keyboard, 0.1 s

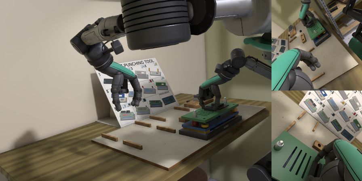R 268 278 998, -4 100 3, -69 -5 72, 23, tips 16 21 124, 15 72 126, 6 45 63, -10 43 56, -22 42 51. L -42 177 740, 0 100 0, -72 0 -69, 48, tips 15 -15 124, 23 -78 125, 7 -78 126, -10 -40 66, -21 -39 59. Base. Camera 1178, -2 18 98, 100 9 0

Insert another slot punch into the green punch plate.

R> x15 thumb -1 -8 2 index -1 6 2
